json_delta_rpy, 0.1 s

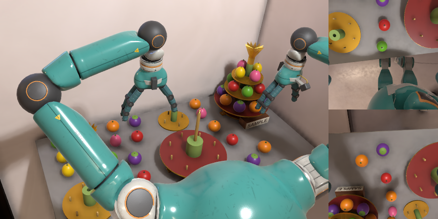R 361 -315 321, 6 2 -100, -18 98 1, 126, tips 0 -75 146, 12 74 147, -12 74 147. L 349 129 367, 0 0 -100, 0 -100 0, 126, tips 0 75 145, 12 -74 147, -12 -74 147. Base. Camera -392 331 967, 75 -25 -61, -27 -96 6

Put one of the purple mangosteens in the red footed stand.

{"right": {"position": {"x": 0.3, "y": -8.5, "z": -5.4}, "rotation": {"roll": 0.2, "pitch": -0.2, "yaw": 3.0}}}
